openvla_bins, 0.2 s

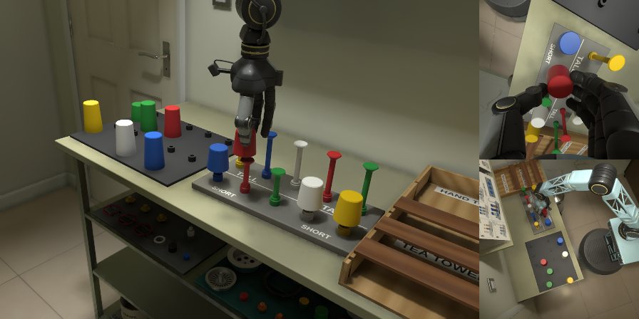R 24 -67 945, -5 87 48, 30 -45 84, 41, tips 0 -32 176, 30 28 178, 0 32 178, -30 26 177. Camera 540, 6 -90 -44

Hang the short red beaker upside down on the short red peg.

133 131 126 128 128 128 43 128 126 128 128 128 128 128 129 128 128 128 128
